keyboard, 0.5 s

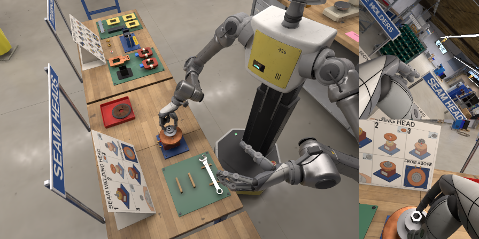R -122 973 679, 6 92 -40, -99 2 -10, 23, tips 14 21 134, 16 72 135, 7 48 67, -11 46 60. L 116 587 293, -77 4 64, 63 -6 77, 104, tips 9 10 133, 25 -112 135, 7 -113 135, -11 -113 131. Base. Camera 1121, -5 80 60, 100 7 0

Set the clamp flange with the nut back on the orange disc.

R> f12 k1 x15 thumb -1 0 -1
